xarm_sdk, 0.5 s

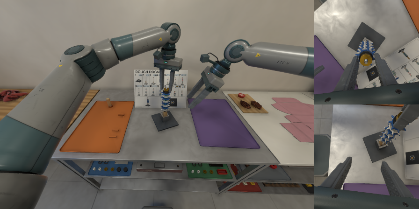R 571 -158 258, 6 42 -91, 99 -12 0, 74. L 660 -37 275, 0 0 -100, 45 90 0, 40. Base. Head 1 40. Camera 142 0 589, 77 2 -64, 2 -100 0
right.set_servo_cartesian([570.9, -157.9, 257.7, 179.8, -25.1, 83.0])
right.set_gripper_position(492)
left.set_servo_cartesian([660.4, -37.3, 274.6, 179.9, 0.1, 153.5])
left.set_gripper_position(264)
base.move(0.0, 0.0, 0.0)
head.move(1.4, 39.6)

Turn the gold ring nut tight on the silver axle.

right.set_servo_cartesian([571.0, -157.8, 257.8, 179.7, -25.0, 83.0])
left.set_servo_cartesian([660.2, -37.6, 274.3, 180.3, 0.4, 220.4])
head.move(1.6, 39.7)
